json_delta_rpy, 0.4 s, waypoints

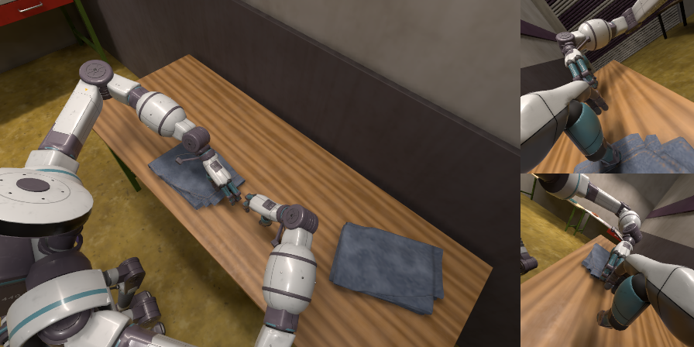R 691 -133 118, -6 26 -96, -23 94 26, 50, tips 21 23 153, 29 93 154, 6 93 154. L 646 30 70, 6 -25 -97, -23 94 -26, 88, tips 21 -3 153, 30 -111 155, 6 -112 154. Base. Camera 425 -530 1102, 32 46 -83, 85 -53 3

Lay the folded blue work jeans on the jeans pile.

{"right": {"position": {"x": -0.3, "y": 0.4, "z": 0.4}, "thumb": {"thumb_x": -0.2, "thumb_y": -0.5, "thumb_z": -0.2}, "index": {"index_x": 0.0, "index_y": -0.1, "index_z": 0.0}, "middle": {"middle_x": -0.2, "middle_y": 0.5, "middle_z": -0.5}}, "left": {"position": {"x": -1.7, "y": 3.5, "z": 41.2}, "rotation": {"roll": 0.0, "pitch": 0.0, "yaw": 0.1}, "grip": 0.73, "thumb": {"thumb_x": 0.2, "thumb_y": -1.5, "thumb_z": 0.1}, "index": {"index_x": 0.0, "index_y": -0.2, "index_z": 0.0}, "middle": {"middle_x": 0.0, "middle_y": -0.2, "middle_z": 0.0}}}
